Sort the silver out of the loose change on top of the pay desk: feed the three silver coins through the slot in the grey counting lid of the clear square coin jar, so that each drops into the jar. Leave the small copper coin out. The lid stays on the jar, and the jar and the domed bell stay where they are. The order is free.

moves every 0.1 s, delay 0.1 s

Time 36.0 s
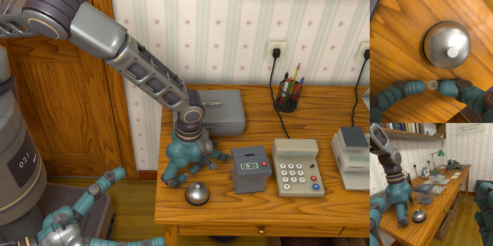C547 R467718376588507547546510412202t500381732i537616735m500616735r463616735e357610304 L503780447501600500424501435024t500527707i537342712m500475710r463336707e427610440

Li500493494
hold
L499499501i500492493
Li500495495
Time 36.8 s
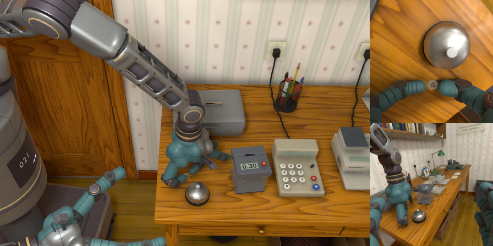C547 R467718377588507547547510412202t500381732i537616735m500616735r463616735e357610304 L503780447500600500424500435019t500525708i537341711m500478711r463336707e428610440

Lt500497500m500505500
Lt500501500m500501500
L499499501t500500499i500497498m500502498r500501500
Lt500499498i500503502m500504497r500506505
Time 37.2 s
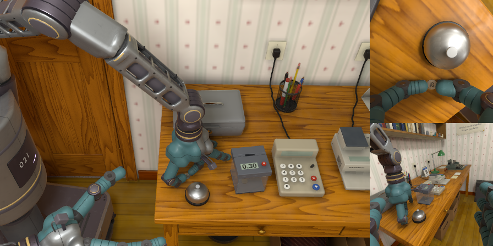C547 R467718377588507547547510412202t500381732i537616735m500616735r463616735e357610304 L503779447500600500424500435014t500523708i537340710m500481711r463336707e428610440

Li500508506r500510508
L499496501t500497499i500510508r500509507
L498493500i500510508r500508507
L498488500i500510507r500506505
